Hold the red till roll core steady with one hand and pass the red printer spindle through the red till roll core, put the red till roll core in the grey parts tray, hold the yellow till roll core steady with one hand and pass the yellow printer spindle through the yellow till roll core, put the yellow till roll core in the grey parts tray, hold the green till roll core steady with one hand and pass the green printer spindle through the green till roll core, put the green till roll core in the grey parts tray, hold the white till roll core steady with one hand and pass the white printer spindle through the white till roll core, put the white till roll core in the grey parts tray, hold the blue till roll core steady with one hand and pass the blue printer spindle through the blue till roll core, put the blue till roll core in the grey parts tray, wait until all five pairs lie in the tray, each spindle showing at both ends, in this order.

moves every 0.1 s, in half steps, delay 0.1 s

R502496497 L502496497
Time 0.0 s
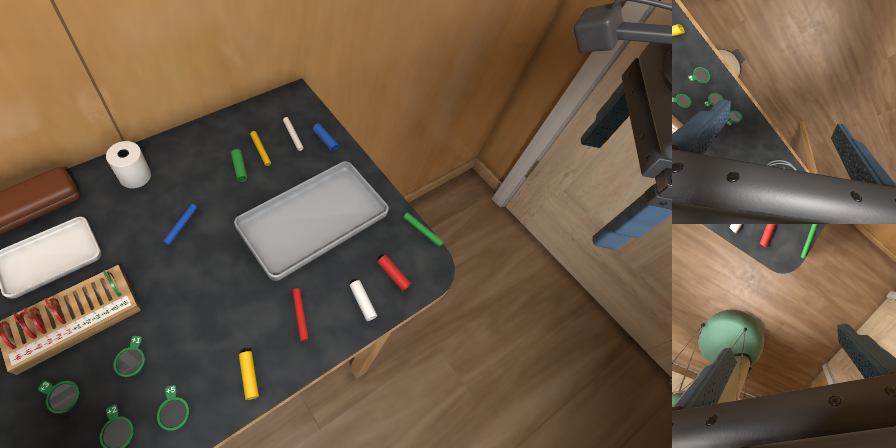C559 R568584310500600500520500598110e694514319 L461598219500600500480500402110e476571097

R500500497500502500500 L505500503500496503500
R496506499500504503487 L509504511502490504487e501490513
R490518500501508506500 L516514526506476509500e501486516
R482530502503514507489 L524524542508462516489
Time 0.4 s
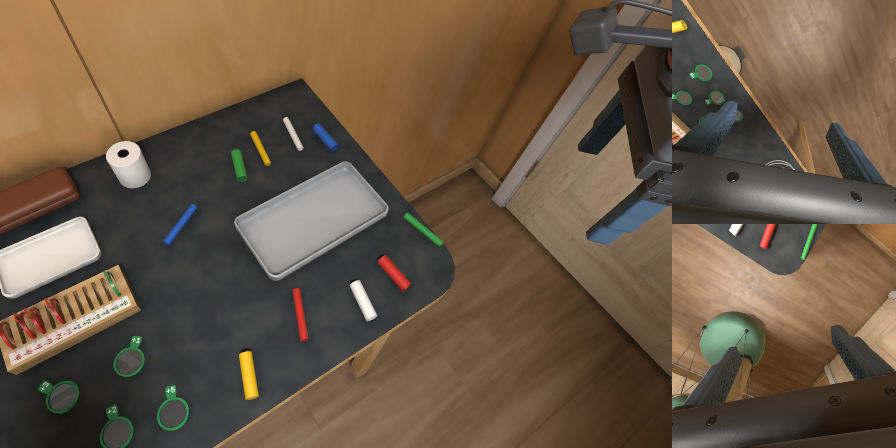C559 R567586311499600500522500598097e694514319 L462599221498600501485500401097e477570098

R472544502503518510500 L535536562513448519500
R465556505505522511489 L542544579522438521489
R462564505505526511500 L548550588533432516500
R459566503505526513489 L550552592542430513489
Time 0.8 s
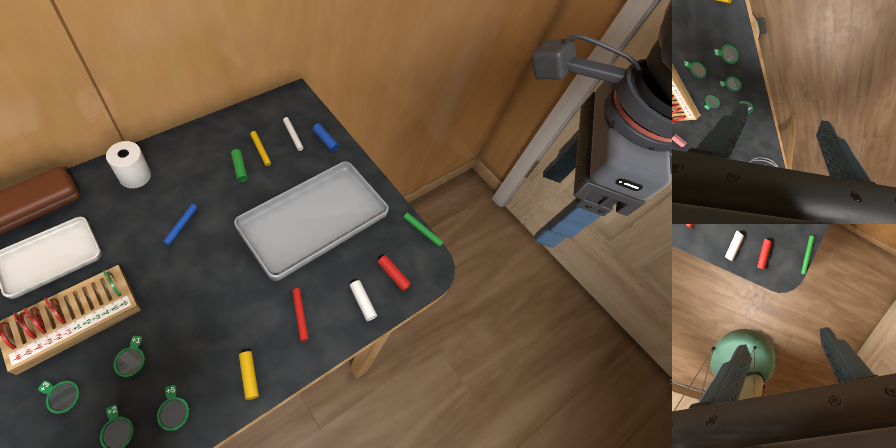C559 R561597312493600503536500593075e689515322 L469608236482598509525513404075e477570104

R456568503507526515500 L550552592548432505500
R458566504508526513491 L551550590553436498491
R456568503506526512500 L550550592557436489500e508604547
R458568504508526513500e432528537 L550548592561438480500e514624546
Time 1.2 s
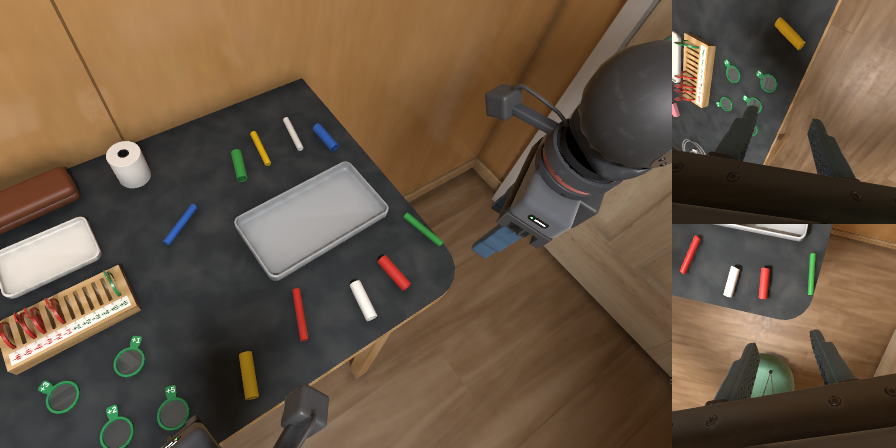C559 R551612313485598509554500584055e680517328 L479619256471591530565542437055e477582114

R458570504509528511500 L548548591564442469500e523642541
R458566504509528511500 L548546591565446460500
R459568503509526511500 L546550587561452452500
R459566505510524510500 L547548585557458447500
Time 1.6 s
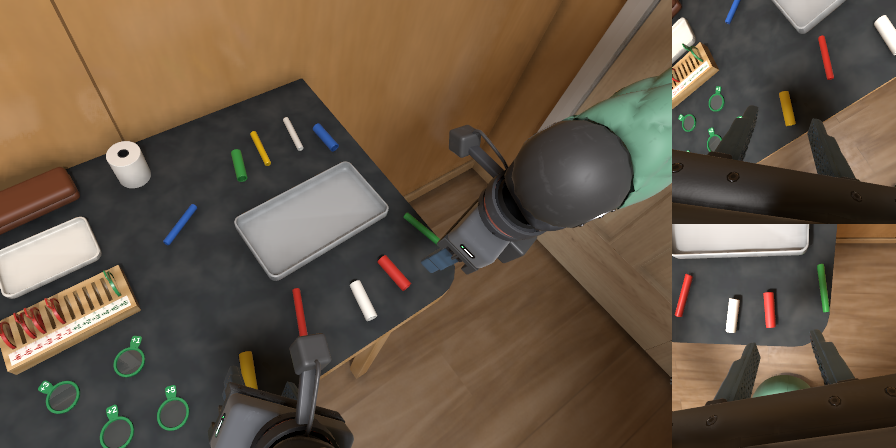C559 R542627315481596519569500572055e666523335 L489630276474578557592538490055e481609122

R465556505509520509500 L541542573548468450500
R472544502505514506500 L533534558533478460500
R480530501505510503500 L526524543521486473500
R488520499 L516514526510492485500
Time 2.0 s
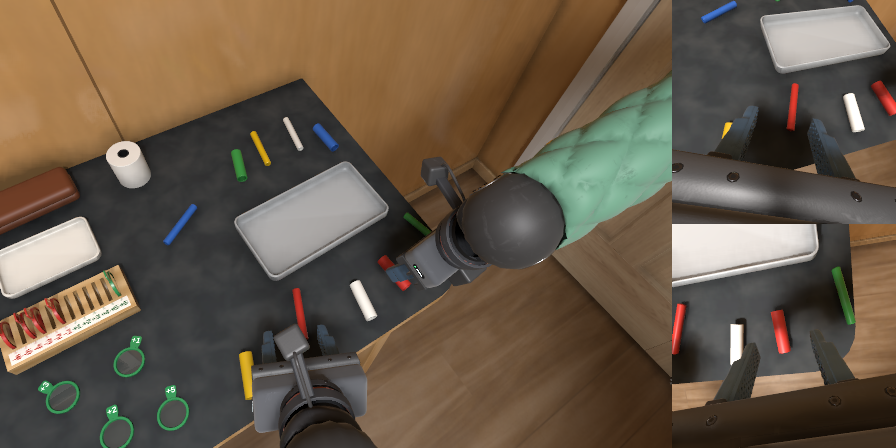C559 R535639316479594526578500562055e656537343 L497639291484566573598505518055e492637129

R494508498 L511506513
L505500503503500500500
hold
hold
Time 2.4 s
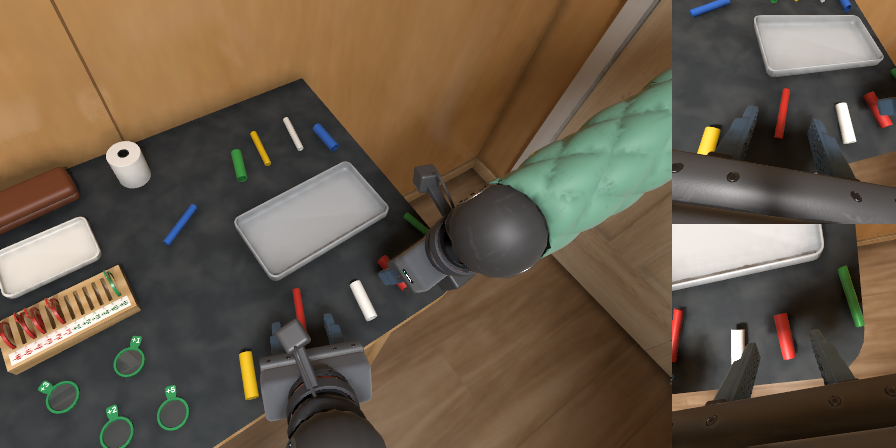C559 R533642316479594527579500561055e653542345 L499641293485564575598500520055e495642132

hold
hold
R502496497
R503494495e493504503 L502494497
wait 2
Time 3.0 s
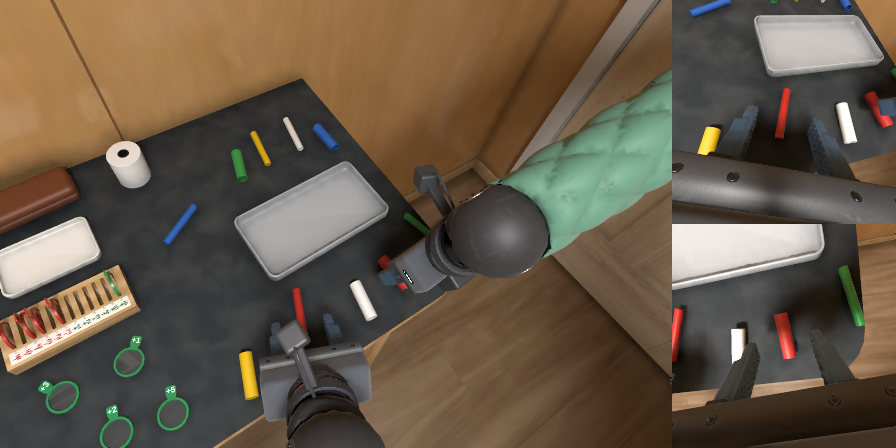C559 R533642316479594527579500561055e653542345 L499641293485564575598500520055e495642132

L502496497
hold
R503496500500500500491 L501496498500500500489
R503500500 L501500498
R501504498502500501481 L502506497500500500476
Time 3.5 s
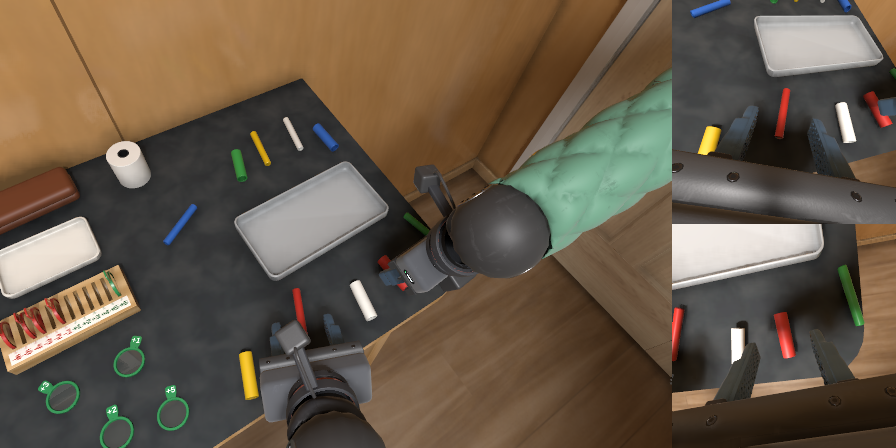C559 R533641316480594527579500561054e653541345 L499640293485564575598500520055e495642132

R501514498 L504516498
R500522500499500502492 L504524498500500500491
R502528501 L504528498
R503528500 L503528500
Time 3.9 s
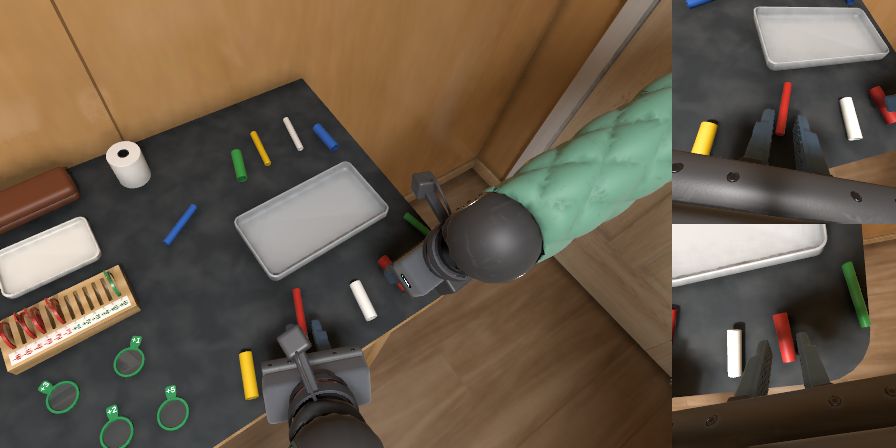C559 R533646316479594527579500561028e652544346 L499645293485565575598500520022e496644131

R502522497 L503522500
R502514497 L501514498
R502508497 L501508496
hold
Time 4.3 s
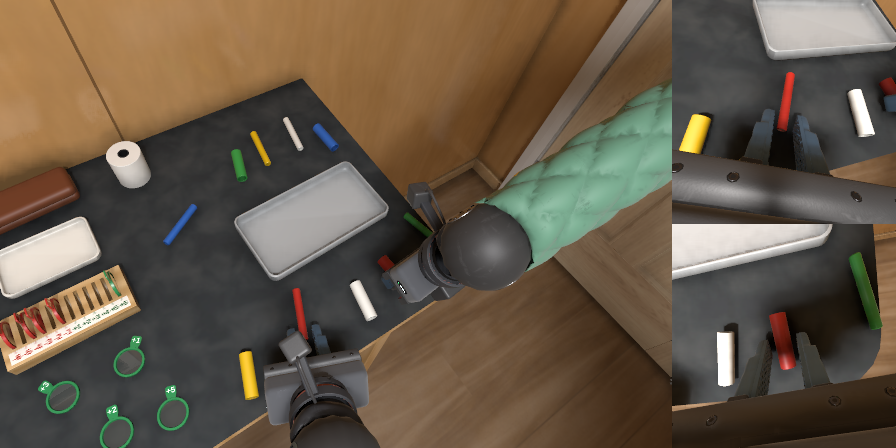C559 R533651316479594527579501561028e652549347 L499650293485565575598500520022e498647131

R503498500 L501498498
R503496500502500501472 L503498500500500500478
hold
R502496497500500500500
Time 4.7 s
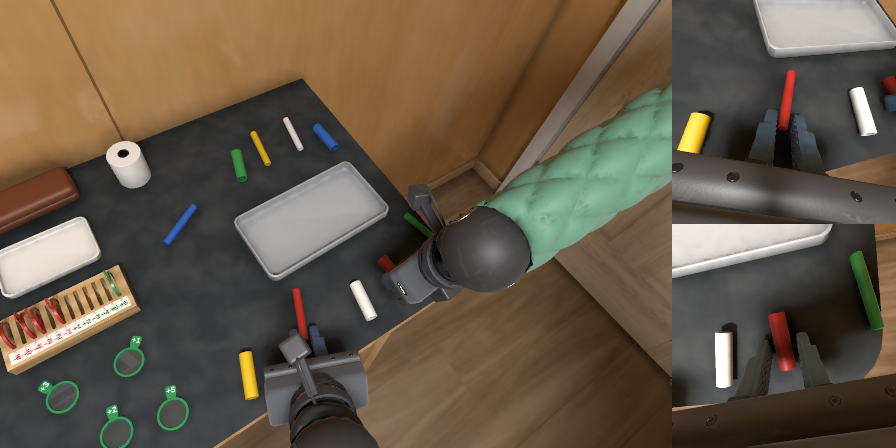C559 R533651316478594527579500561028e651549347 L499651293485565575598500520011e498647131

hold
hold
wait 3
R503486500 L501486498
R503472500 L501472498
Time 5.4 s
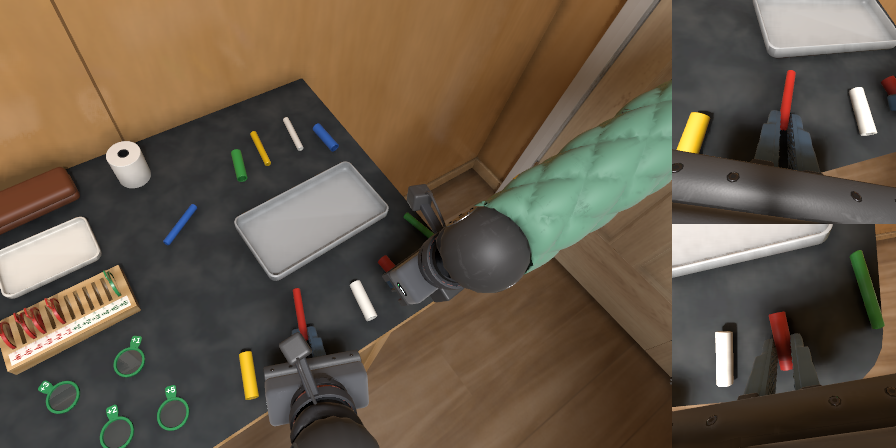C559 R533651316479594527579501561016e651549347 L499650293485565575598500520010e498647131

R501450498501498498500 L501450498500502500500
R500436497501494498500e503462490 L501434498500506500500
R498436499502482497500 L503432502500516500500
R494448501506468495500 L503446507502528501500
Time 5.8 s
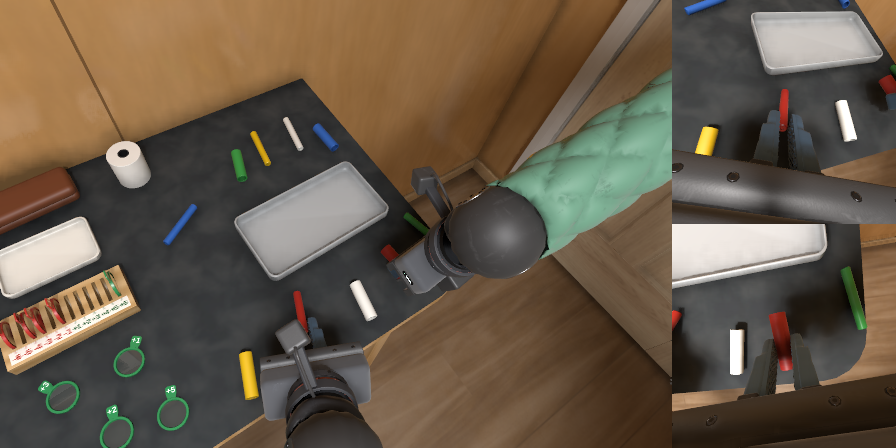C559 R533641316478594527577499564016e653542345 L499640294487565575599500517011e496642132

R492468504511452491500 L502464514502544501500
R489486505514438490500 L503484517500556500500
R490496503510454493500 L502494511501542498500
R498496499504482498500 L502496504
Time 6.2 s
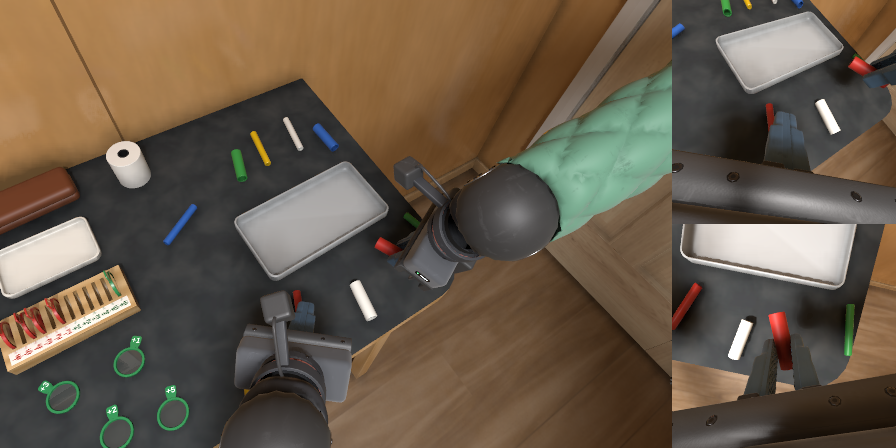C559 R531636317475593526548489587016e654534342 L500634297512565575599500484000e492634134

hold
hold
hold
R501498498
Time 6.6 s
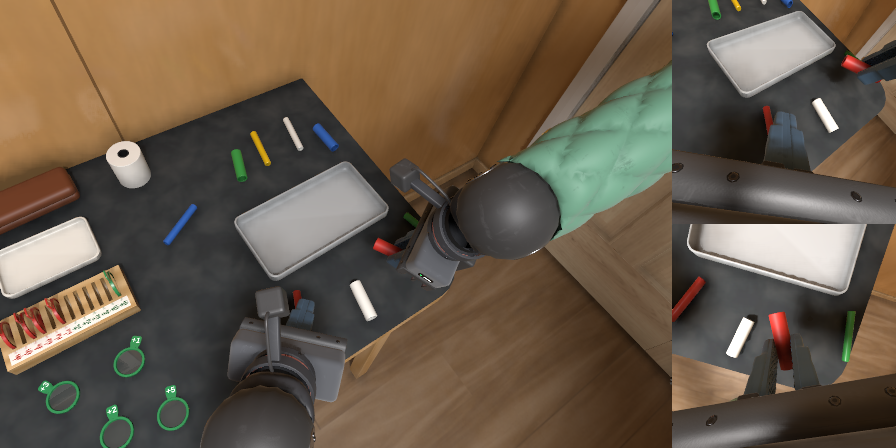C559 R531636317474593525545489588016e654533342 L500634297515564575598500481000e492633134

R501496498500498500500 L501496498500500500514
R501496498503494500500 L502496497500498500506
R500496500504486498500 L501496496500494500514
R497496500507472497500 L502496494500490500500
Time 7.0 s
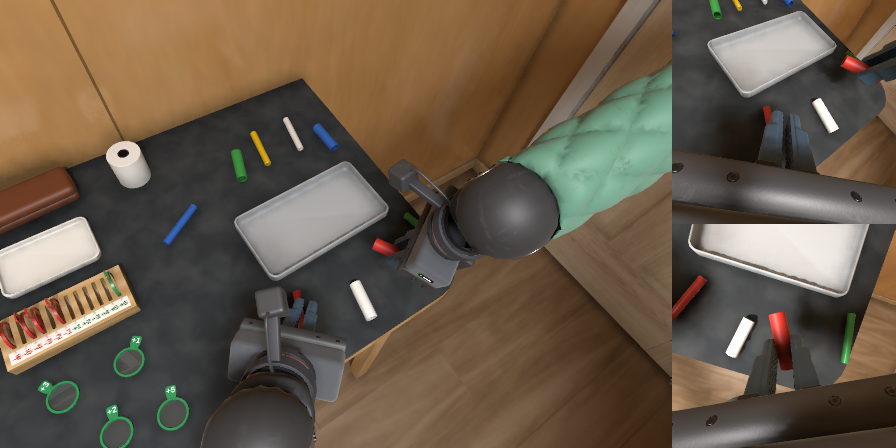C559 R530636317474593526542487590016e654533342 L500634297514564575598500482002e492633134

R494496501510458497500 L500496493502486501521
R492496501514444498500 L501498491502482501500
R489496505516434499500e501488496 L501500488500478500512
R489496505517428500500e503482492 L501504488500474500500
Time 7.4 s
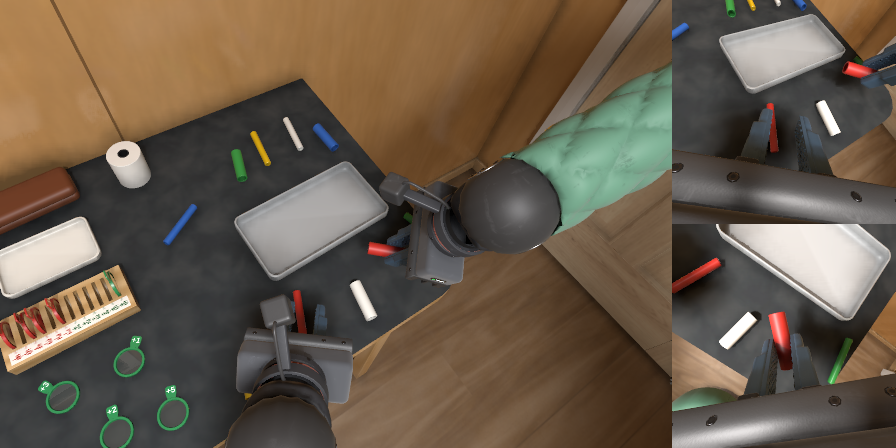C559 R528636318468592523510479597016e655531341 L500634296505564577600500493036e492634133

R491496506518428503500e506484492 L499508487500474500506
R491496506517434504500e506490495 L501518488500478500500
R491496506513442506500e502492497 L500522490500480500500
R493498507511454505500 L501524491500484500500
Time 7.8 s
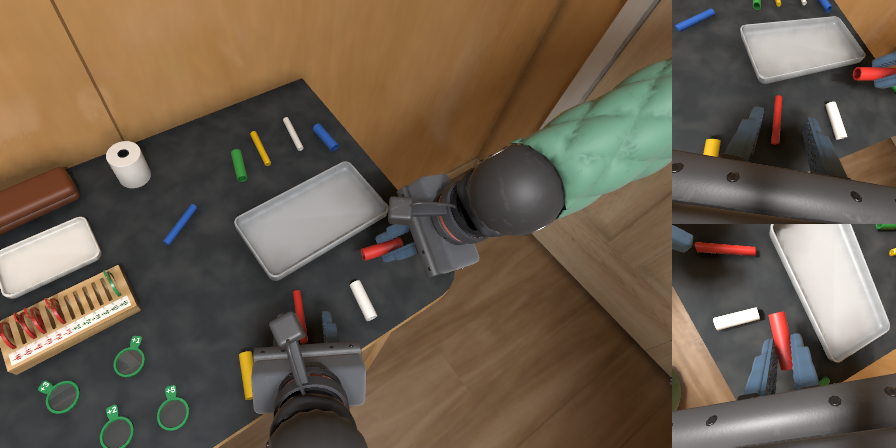C559 R526636320456589514462467587016e657525338 L499638294492564576599500511044e493637131

R497498505507470505500 L501520491499490502500
R499498502503484502500 L502514494499494502500
R498496499502492501500 L502506497
hold
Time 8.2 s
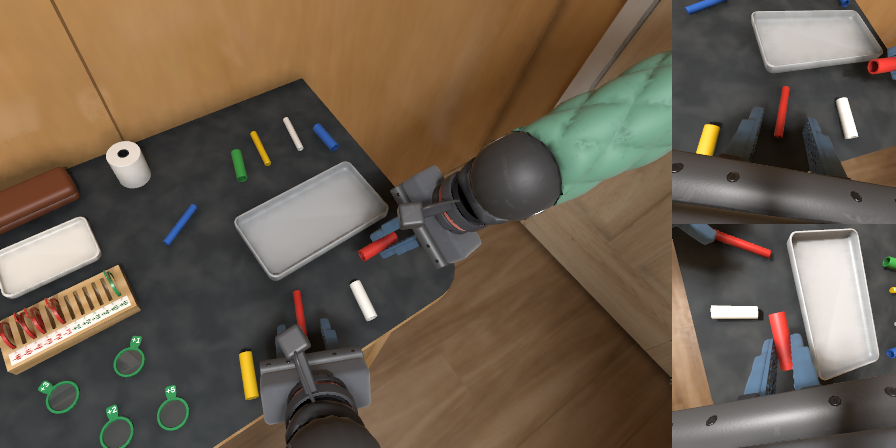C559 R525636321452587509447463576016e658522336 L499642293486564575598500518044e494641131

R501496498
hold
hold
L502502497500500500491
L501508496501500498479
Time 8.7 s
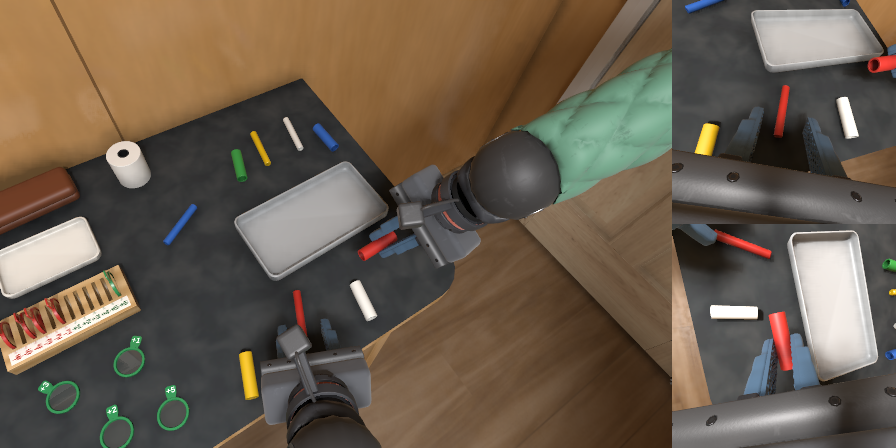C559 R525636321452587508446463576016e658522336 L499642293486564575598500518044e495641131

L500518497
L501526498500500500478
L502528497
L502522497
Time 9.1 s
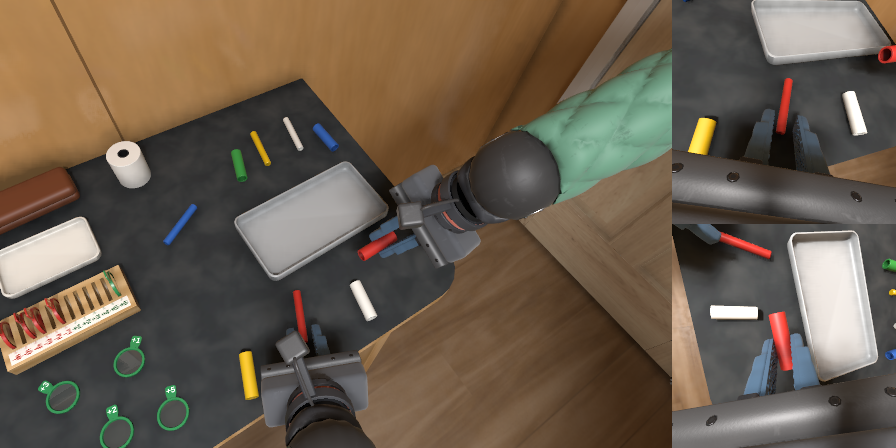C559 R525636321452587508446463576016e658522337 L499647293487564575598500518022e496644130

L501512498
L501504498
L501500498
L501498498500498500478
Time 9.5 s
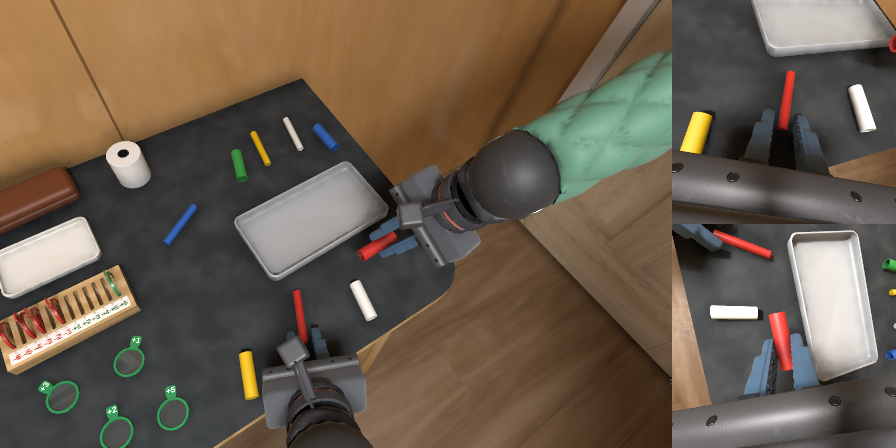C559 R525636321452587508446463576016e658522337 L499650292487564575598500518022e496645129

hold
hold
hold
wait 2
L502486497
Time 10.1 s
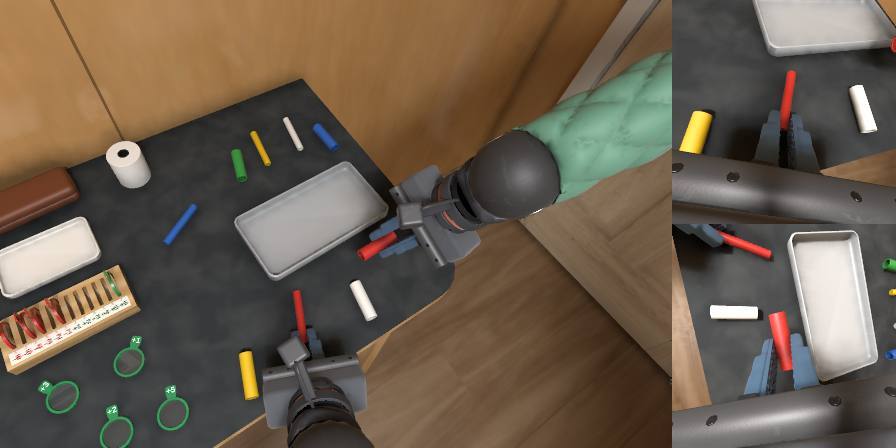C559 R525636321452587508446463576016e658522337 L499650293486564575598500519010e497646129

R501496498 L502474497
R500496500 L501452498502502501500
R499496502 L502438501500506500500
R499496502 L501434506500518500500
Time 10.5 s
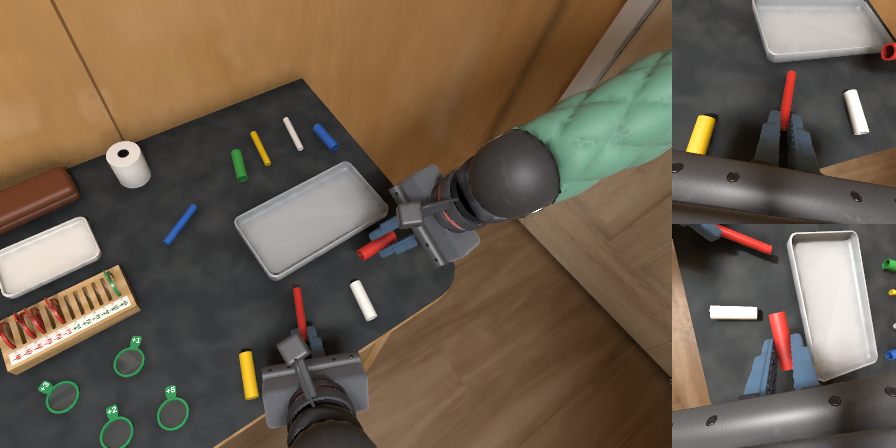C559 R524636321452587508446463576016e658522337 L499646292486564575598500518010e496643130

R498496503 L502446511500532500500
R498496503 L502466518500550500500
R497496505 L501480526500566500500
R498498503 L501490530501572498500
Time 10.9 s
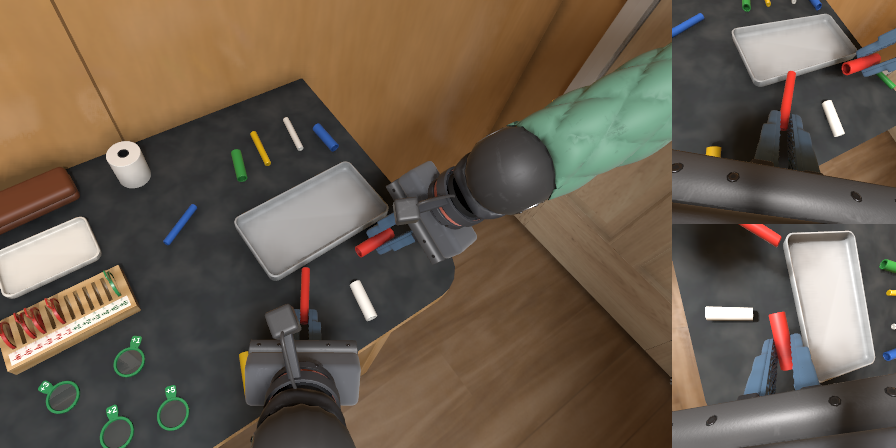C559 R524636323452587508446463576016e658523337 L499635295503565576600500495010e491634132

R498498503 L500494532503572500500e522490577
R498496503 L502496531503570500500e531490598
R499494504502500501500 L501496530500570500500e536472612
R499494504 L500494527502562501500
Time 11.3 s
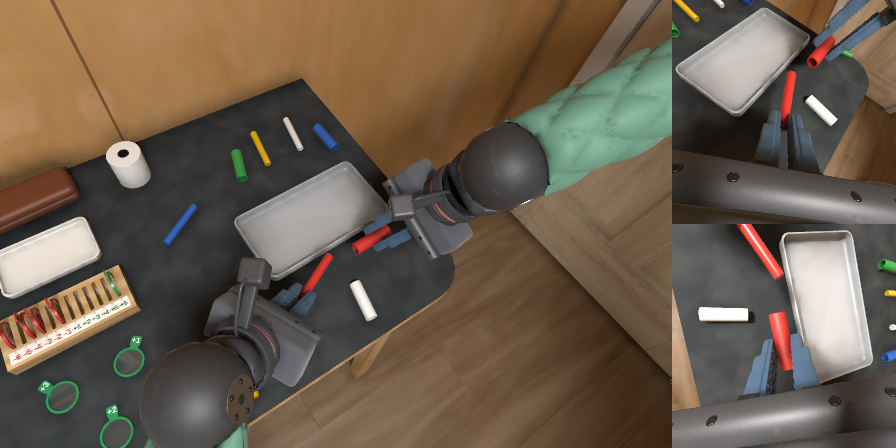C559 R523636324452587508446463576016e657523337 L499635302542564564584500446010e494629145

R499494502 L502494521502548501500
R498494499 L502498514502530501500
L501496508499514502500
L500496503499504502500
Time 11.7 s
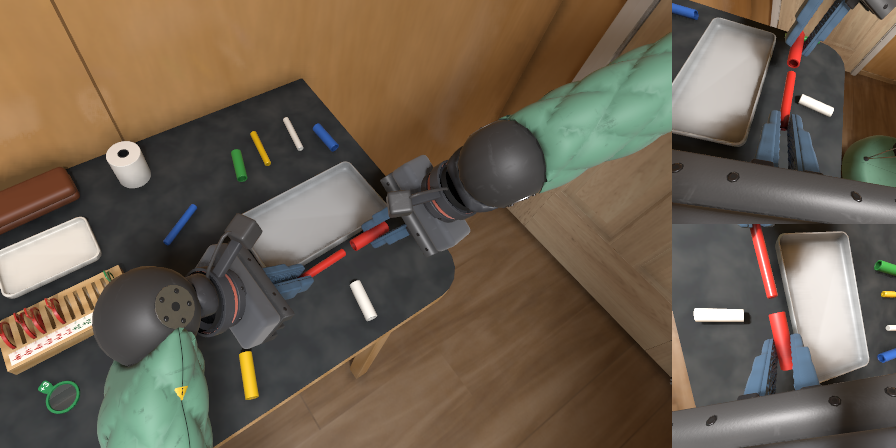C559 R522636325451587509446462576016e657523337 L499635308562564546559500419010e500622162

hold
hold
L503496500
L506496499500498500500
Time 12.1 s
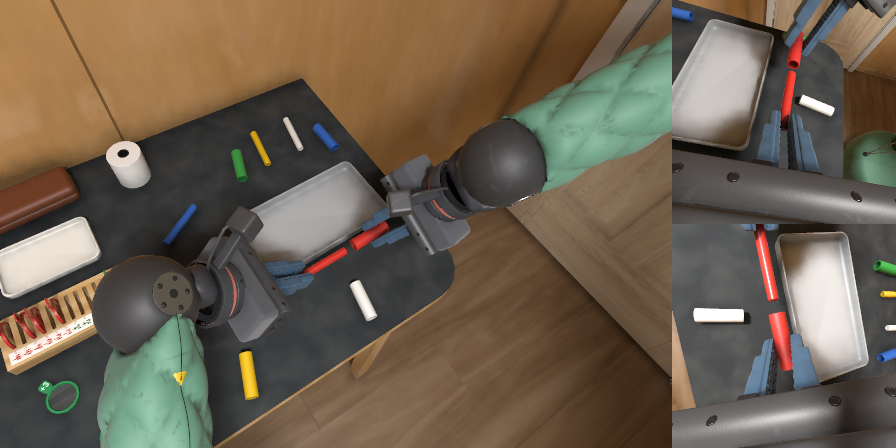C559 R522636325451587509446462576016e657523337 L499634308563564544558500418010e500621164

L510496503
R501496498 L514496505
L517494507
L517496507
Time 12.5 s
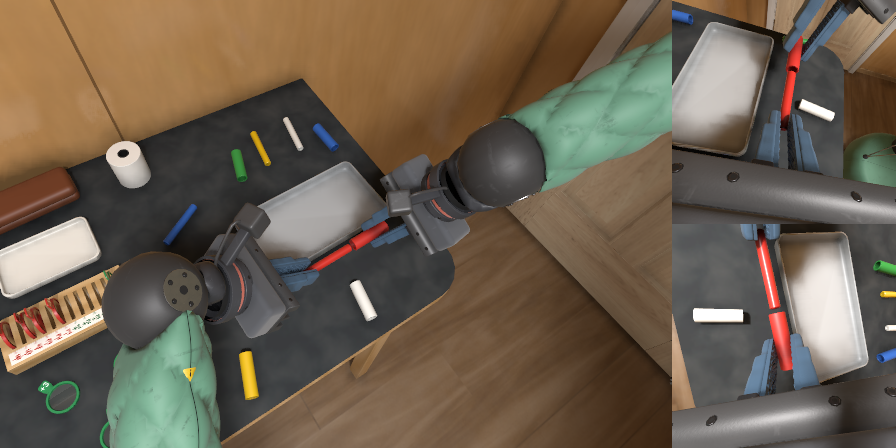C559 R522636325451587509446462576016e657524337 L501634310562564545558500419010e501621165

L519496508
L521496512
L526496516
L532496518
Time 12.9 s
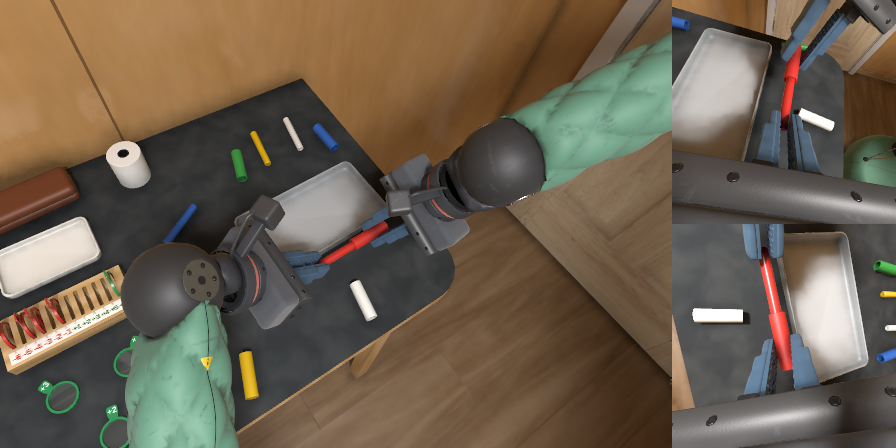C559 R522636325451587509446462576016e657524337 L505634312562564545558500419010e502621166

L533496519
L535496520
L532496518
L528496515
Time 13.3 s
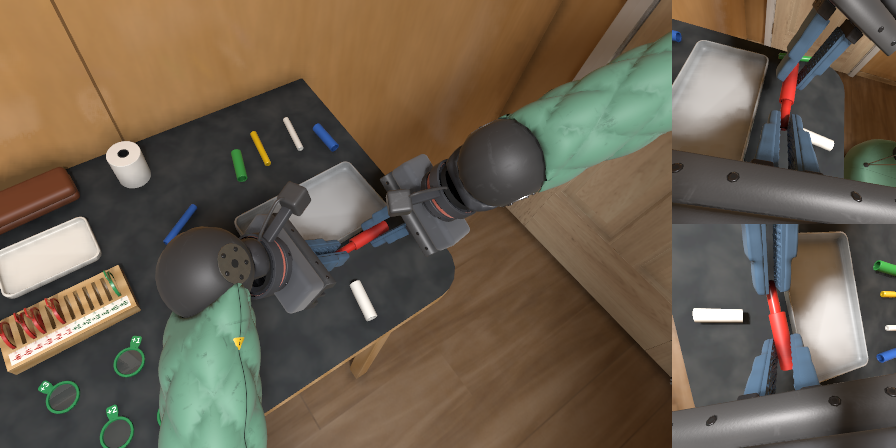C559 R522636325451587509446462576016e657524337 L511634317562564544558500419010e504621170

L517496510
L511496505
hold
hold
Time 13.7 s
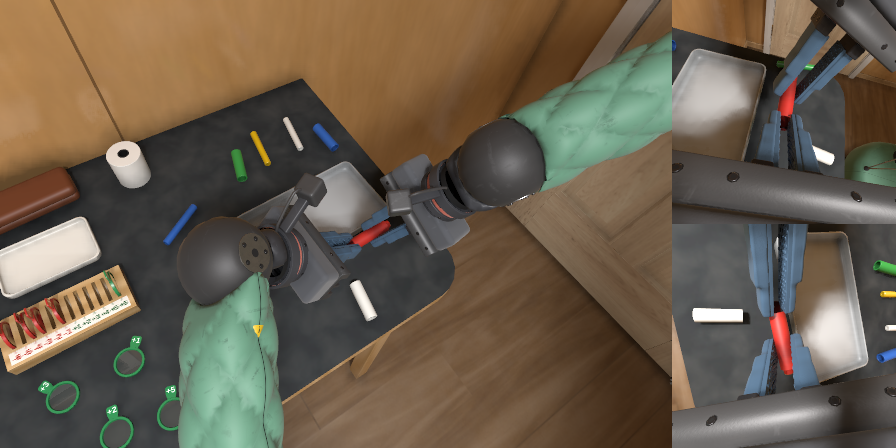C559 R522636325451587509446462576016e657524337 L515634319562564545558500419010e506621172

L502496497
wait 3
L502496497
hold
hold
L502496497501500498514
L502496497501500498512
hold
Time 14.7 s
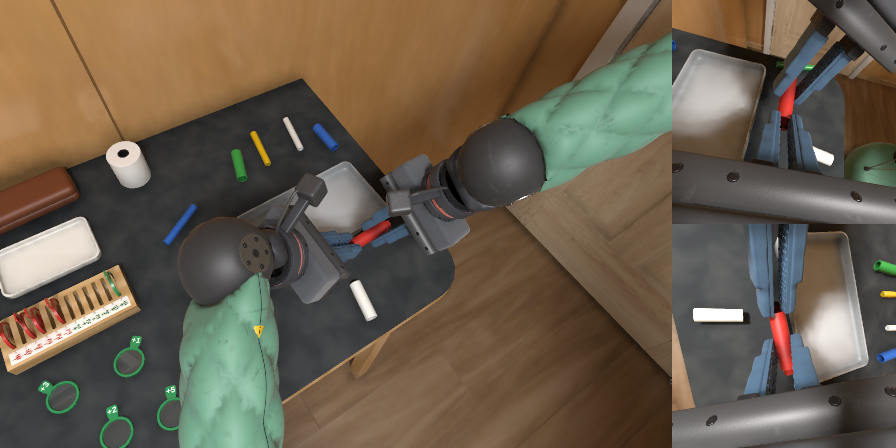C559 R522636325451587509446462575016e657524337 L515634319563564545558500419010e506621172

hold
R502496497498500499500 L499496494
R502496497497500498500 L494496491
R503496500489500492500e496536517 L488496486
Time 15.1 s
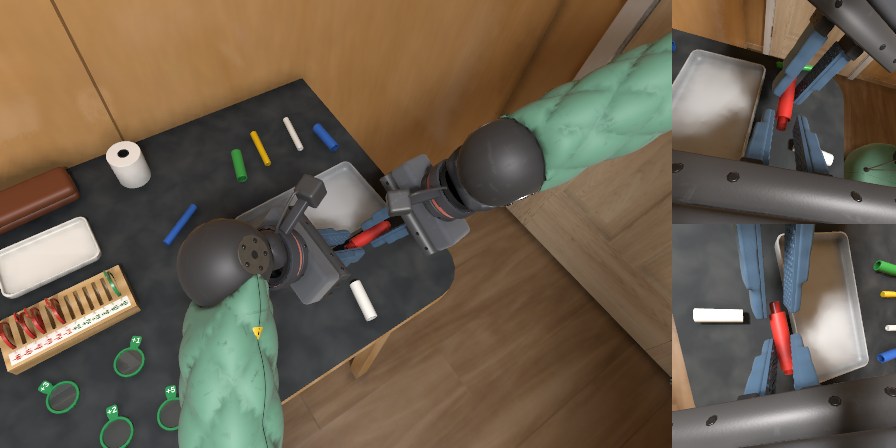C559 R522636325452587508446463576016e657524337 L515634319563564545558500419022e506621172

R502498501477500481500e503578534 L479496481502498501500
R500498500464502475500 L476496478500494500509
R500498500460508474500 L478498479500490500500
R499498504468518480500 L480498476500484500521
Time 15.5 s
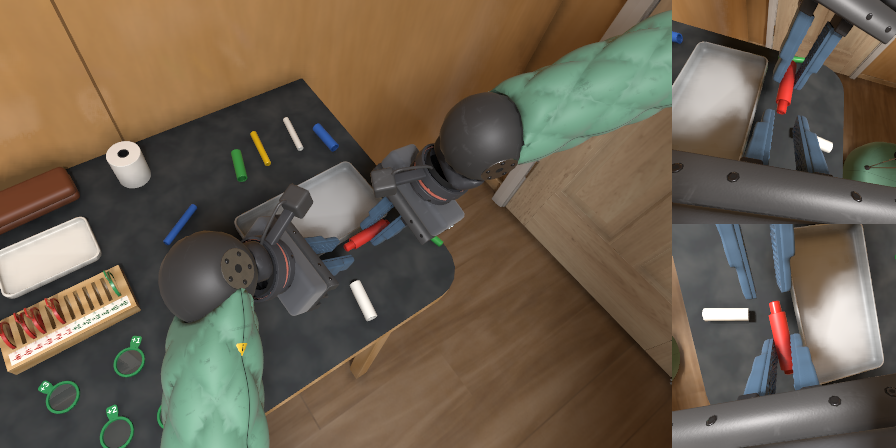C559 R522636326462592494444482581016e658533341 L510634316562564546560500420022e503622168

R497500510483532490500 L481496472500476500500
R496502519495550497500 L480494466500468500519
R496504527500564500500e470464491 L476494461500464500500
R494508533500572500500e456450486 L472496460500462500500
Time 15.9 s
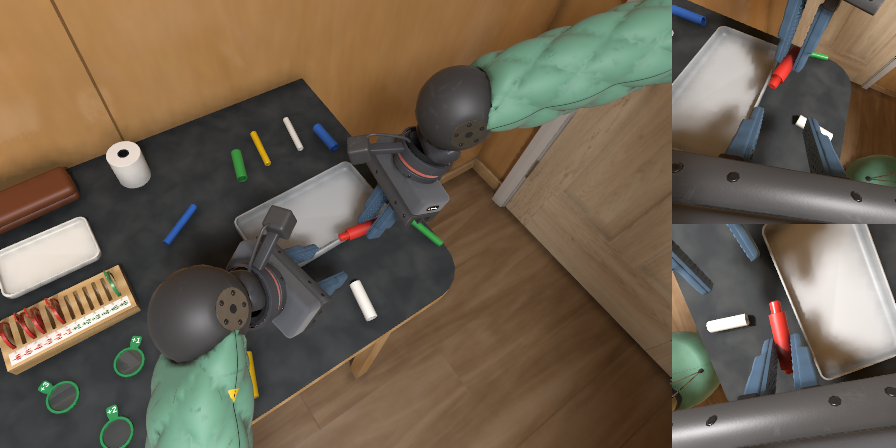C559 R521637329468594487463500593016e656536343 L506634311553564556573500431044e498625158

R493510537500574500500 L472498463500464500500
R495510538500576500500 L474498464500464500500
R495510538502578501500 L473496461500464500500e485510448
R496508537502578501500 L473496459500462500500e486508451
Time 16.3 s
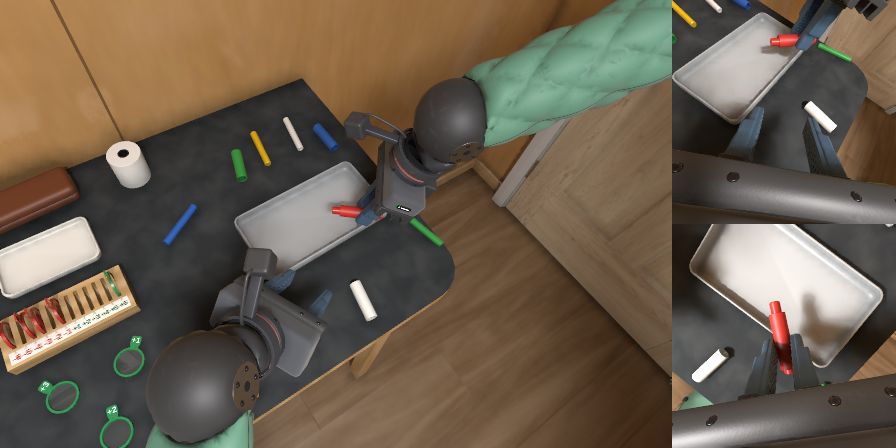C559 R519640336466594505517501599016e647522338 L500634303536564568589500454044e492627143

R497504535502576501500 L475498460500462500500e488506455
R500504532500570500500 L473496459500462500500
R500504527500558500500 L473494461502464501500
R500510524500542500500e448506500 L473500461500464500500
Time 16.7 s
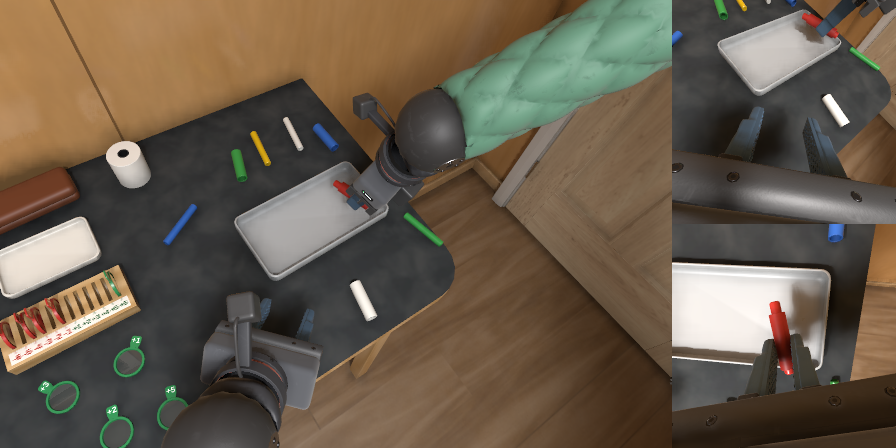C559 R518642344474594523566500575016e635513334 L493634295515564575598500480044e489628130

R500514517500526500500 L475506460500462500500
R501520508500514500500 L475510460500464500500
R503522502 L473516461500466500500
R503520500 L476522465499472502500
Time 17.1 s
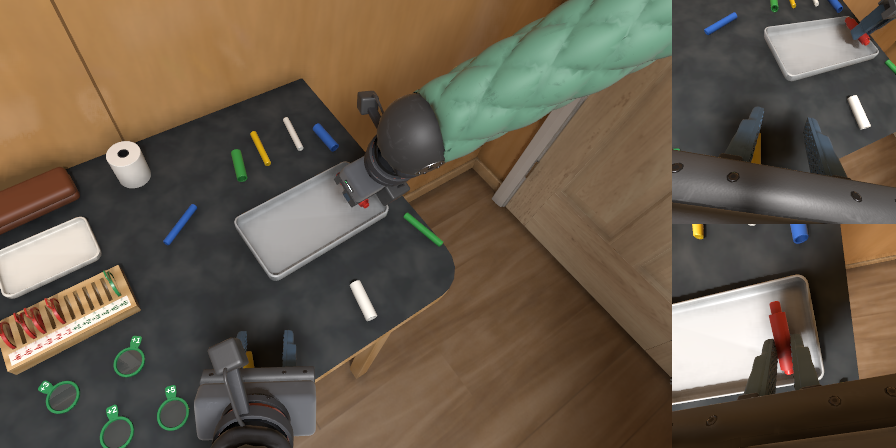C559 R518646348480594527581500558016e628514333 L487636287494564577600500508044e487630122

R501514498 L482526470499478502500
R500508497 L489520477500486500500
R501504498 L493512485500492500500
R502500497502500501514 L494504491
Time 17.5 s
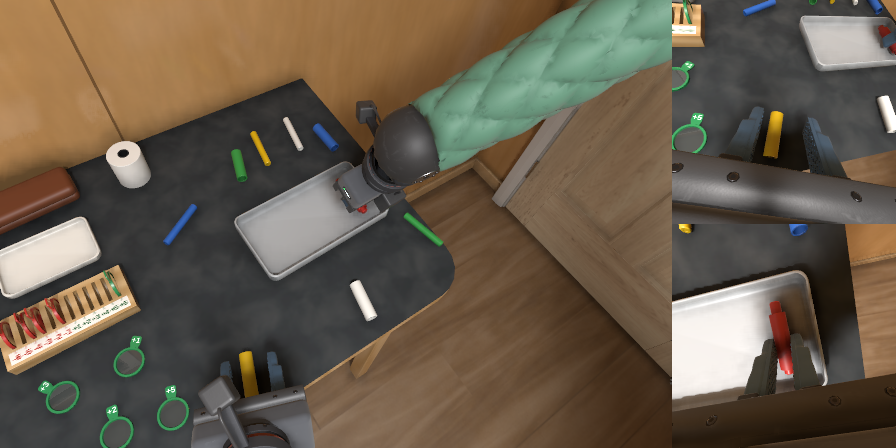C559 R518650349480594528582500558016e627516335 L483641281482564575597500524044e489635117

R502498497502500501506
hold
R501496498 L501498498
hold
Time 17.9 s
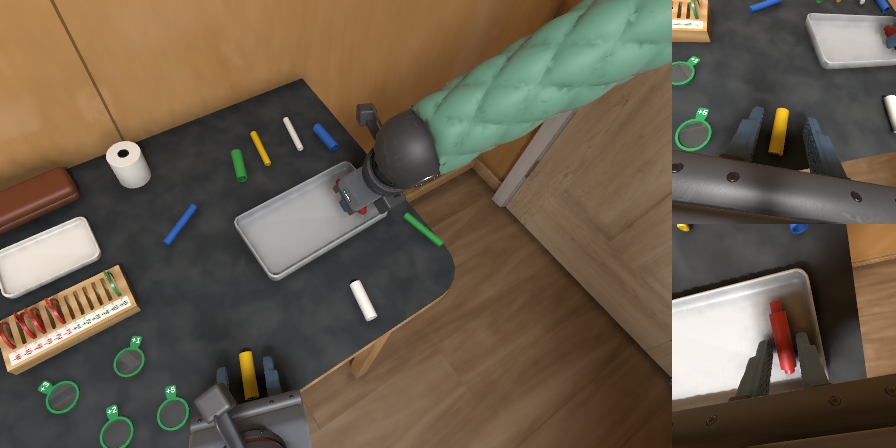C559 R518651349480594528582500558022e626516335 L482642280480564574597500525044e489636116

hold
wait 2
R502486497
R501476498
R500460500498500499500 L502496497
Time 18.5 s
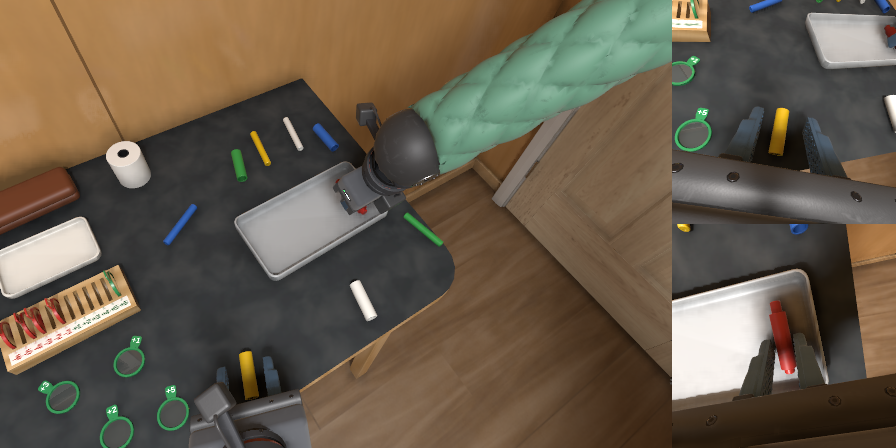C559 R518650349480594528582500558022e627516335 L482642280480564574597500525044e489636116

R496450502498500499510e496490495
R481458506495504497500
R464472513492508494521
R441490527487510491500
